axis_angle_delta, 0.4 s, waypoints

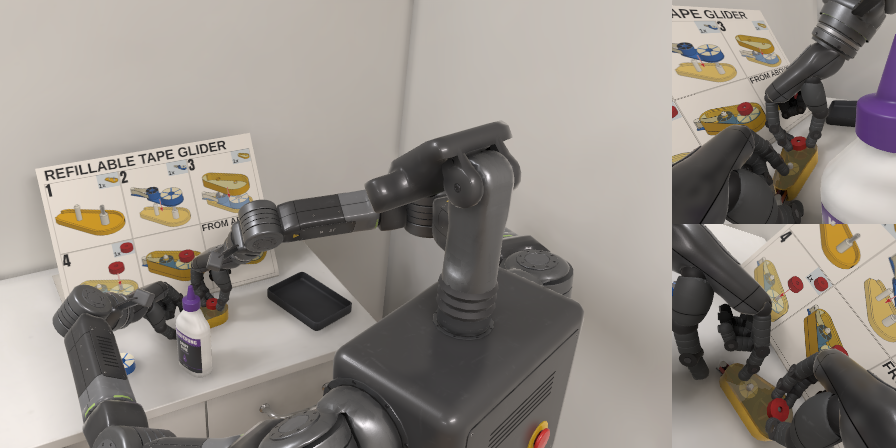R 582 -94 38, -1 -1 -100, 98 19 -1, 17, tips 17 30 124, 24 62 126, 6 62 125, -10 40 59, -21 40 54. L 574 -16 30, -27 -51 -81, -59 76 -28, 18, tips 15 -23 124, 15 -69 126, 6 -44 74, -10 -40 66, -21 -39 60. Camera -331 612 894, 56 -65 -51, -73 -68 5

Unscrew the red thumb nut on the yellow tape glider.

right position: 0.1 -0.1 0.0; rotation: 0.01 0.00 1.00 23.5; gripper: 0.4; thumb: 0.0 -0.1 0.0; index: 0.0 0.1 0.0; middle: 0.0 0.1 0.0; ring: 0.0 0.0 0.0; little: 0.0 0.0 0.0
left position: -0.1 0.1 -0.7; rotation: 0.83 0.55 -0.05 1.1; gripper: 1.7; thumb: 0.0 0.0 0.0; index: 0.0 0.2 -0.1; middle: 0.0 0.0 0.0; ring: 0.0 0.0 0.0; little: 0.0 0.0 0.0
